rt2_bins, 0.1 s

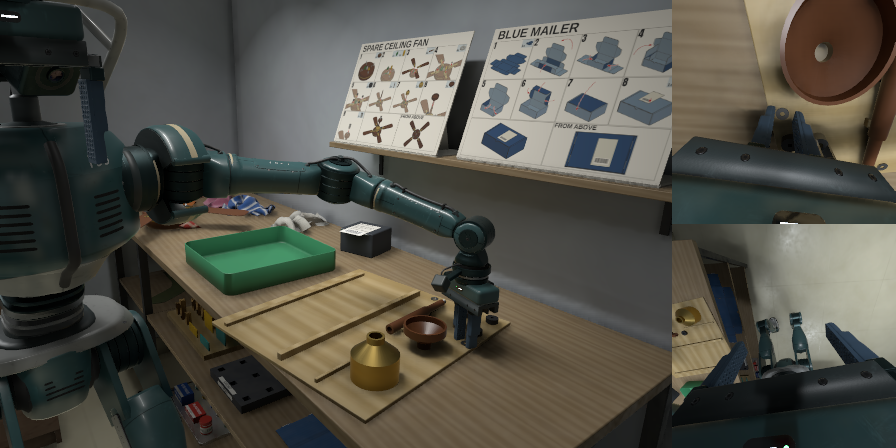R 404 -100 424, 0 0 -100, 0 -100 0, 110. L 471 574 20, 0 0 -100, -92 38 0, 26. Base. Camera 876 -205 477, -67 69 -26, 72 70 1

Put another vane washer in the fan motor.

0 128 128 128 128 128 128 0 128 128 128 128 128 128 255 128 128 128
